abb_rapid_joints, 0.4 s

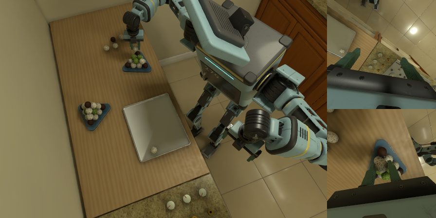R joints 114 116 -94 128 88 -91 -37, 233 -533 104, 0 -1 -100, -74 67 -1, 33. L joints 141 60 -88 114 117 -109 59, 380 293 324, 0 0 -100, 0 100 0, 110. Torso joints 460. Base. Camera 772 315 1151, -32 -35 -88, -74 68 -1
T_ROB_R: MoveAbsJ [114.5,116.3,-94.0,127.8,87.8,-91.3,-36.6], vmax, fine, tool0;
T_ROB_R: g_MoveTo 32.7;
T_ROB_L: MoveAbsJ [140.6,59.7,-87.6,113.8,117.0,-109.4,59.1], vmax, fine, tool0;
T_ROB_L: g_MoveTo 110.0;
Set_torso [459.6];
Set_base [0.0,0.0,0.0];

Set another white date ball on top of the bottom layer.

T_ROB_R: MoveAbsJ [114.8,115.9,-95.0,128.4,87.8,-91.1,-33.6], vmax, fine, tool0;
T_ROB_R: g_MoveTo 31.0;
